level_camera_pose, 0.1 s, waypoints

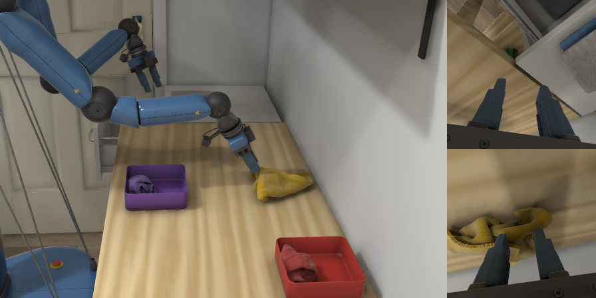R 113 743 1468, 50 86 12, -11 -8 99, 34. L -237 683 1955, 39 91 -15, 69 -18 70, 42. Base. Camera 1590, 1 43 90, 100 -3 0
R528686617550586512489492599034 L441671739539591485569482570042 B500500500

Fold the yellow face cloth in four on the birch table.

R529687618550586512489493599034 L442671736540590482572482567042 B500499500
